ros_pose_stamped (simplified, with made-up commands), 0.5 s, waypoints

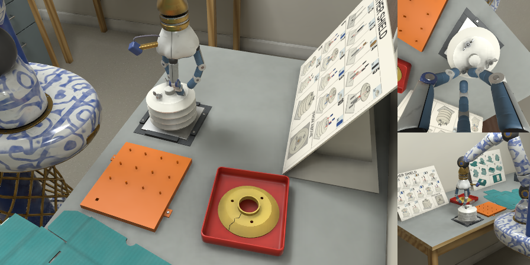R 434 147 117, 1 0 -100, -10 99 0, 21, tips 0 -18 147, 16 9 147, -16 9 147. Base. Camera 729 -473 614, -28 67 -69, 94 34 -6
pose: {position: {x: 0.4344, y: 0.1469, z: 0.1168}, orientation: {x: -0.052, y: 0.999, z: -0.001, w: 0.004}}
gripper: {position: 0.0208}
thumb: {thumb_x: 0.0000, thumb_y: -0.0184, thumb_z: 0.1468}
index: {index_x: 0.0156, index_y: 0.0089, index_z: 0.1466}
middle: {middle_x: -0.0163, middle_y: 0.0093, middle_z: 0.1469}
base: {forward: 0.0000, left: 0.0000, turn_left: 0.000}

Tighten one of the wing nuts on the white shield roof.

pose: {position: {x: 0.4341, y: 0.1466, z: 0.1171}, orientation: {x: -0.528, y: 0.849, z: -0.004, w: 0.002}}
gripper: {position: 0.0205}
thumb: {thumb_x: 0.0000, thumb_y: -0.0182, thumb_z: 0.1469}
index: {index_x: 0.0151, index_y: 0.0089, index_z: 0.1467}
middle: {middle_x: -0.0166, middle_y: 0.0091, middle_z: 0.1468}
base: {forward: 0.0003, left: -0.0005, turn_left: 0.000}
